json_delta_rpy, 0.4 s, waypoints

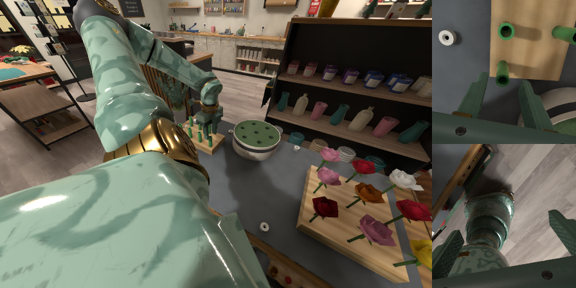R 354 -210 302, 0 0 -100, 0 -100 0, 110. L 251 554 115, 0 1 -100, 88 48 0, 40. Base. Head 70 43. Camera 102 78 512, 25 69 -68, 94 -34 0

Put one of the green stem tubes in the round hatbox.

{"right": {"position": {"x": 0.1, "y": -0.3, "z": -0.1}}, "left": {"position": {"x": -1.6, "y": -0.8, "z": -23.0}, "rotation": {"roll": 0.1, "pitch": 0.0, "yaw": 0.0}}, "head": {"pan": -0.1, "tilt": 0.0}}
